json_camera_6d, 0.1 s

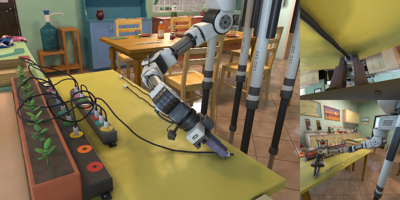R 213 149 733, 75 66 10, 21 -37 91, 14. Base. Camera 434, 1 -92 -38
{"arm": {"position": [0.213, 0.149, 0.733], "rotation": [-0.633, 0.656, 0.412, 0.209, -0.368, 0.906], "gripper": 0.014}, "base": [0.000, 0.000, 0.000]}

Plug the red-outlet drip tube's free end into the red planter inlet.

{"arm": {"position": [0.210, 0.140, 0.731], "rotation": [-0.633, 0.655, 0.412, 0.210, -0.368, 0.906], "gripper": 0.000}, "base": [0.000, 0.000, 0.000]}
